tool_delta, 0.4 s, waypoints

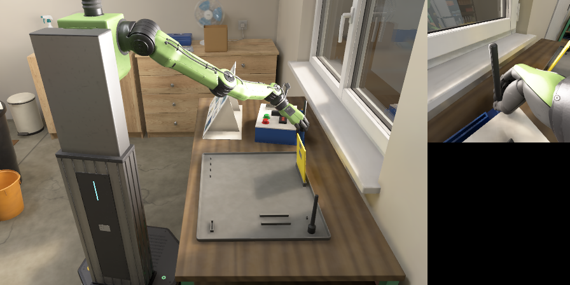R 395 733 1427, 48 82 31, 45 7 -89, 19, tips 11 29 124, 24 60 125, 6 65 126, -10 43 56. Base. Camera 825, -1 49 87, 100 2 0

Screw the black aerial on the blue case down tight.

R500500498503501482512t502494500i500509500m500505500r500498504 B500500500
